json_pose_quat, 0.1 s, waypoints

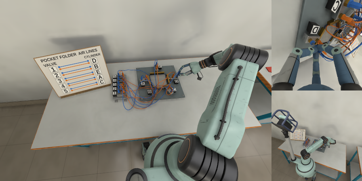R 542 -198 889, 12 70 -71, 10 70 71, 1, tips 0 -5 142, 10 3 144, -10 3 144. Base. Head -5 60. Camera 35 204 1551, 50 -4 -87, -9 -100 0
{"arm": {"position": [0.542, -0.198, 0.889], "rotation": [0.038, 0.072, 0.921, 0.382], "gripper": 0.001, "thumb": [0.000, -0.005, 0.142], "index": [0.010, 0.003, 0.144], "middle": [-0.010, 0.003, 0.144]}, "base": [0.000, 0.000, 0.000], "head": [-0.087, 1.046]}

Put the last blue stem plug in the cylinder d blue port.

{"arm": {"position": [0.542, -0.198, 0.887], "gripper": 0.000, "thumb": [0.000, 0.001, 0.139], "index": [-0.006, -0.003, 0.135], "middle": [0.007, -0.002, 0.135]}, "head": [-0.094, 1.041]}
